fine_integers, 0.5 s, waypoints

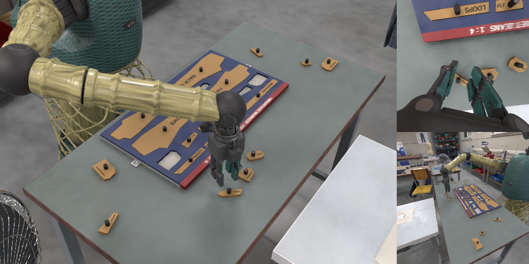R 820 -354 49, 0 1 -100, 46 89 0, 32. Base. Camera 1214 -1047 996, -40 58 -71, 83 56 -1
82017,-35423,4919,-7482,-30456,-99,3192,0,0,0

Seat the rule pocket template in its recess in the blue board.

83089,-36419,3811,-7489,-30549,-61,3192,2,0,-3
